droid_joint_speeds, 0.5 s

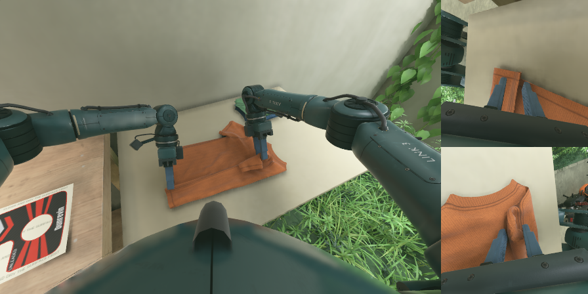R joints 79 12 -100 45 -79 108 107, 486 -164 36, -56 -17 -81, -78 -24 58, 30. L joints 80 29 -103 82 113 -93 -26, 384 145 33, -59 -1 -81, 78 23 -58, 30. Torso joints 397. Base. Head -2 48. Camera 108 -3 503, 67 -2 -74, -4 -100 0

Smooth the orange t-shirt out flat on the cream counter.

[0.12, 0.00, 0.05, 0.03, -0.06, -0.18, 0.01, 0.70, 0.18, 0.04, -0.03, 0.07, -0.11, 0.06, 0.05, 0.70, -0.002, 0.000, 0.000, 0.000, 0.00, 0.00]
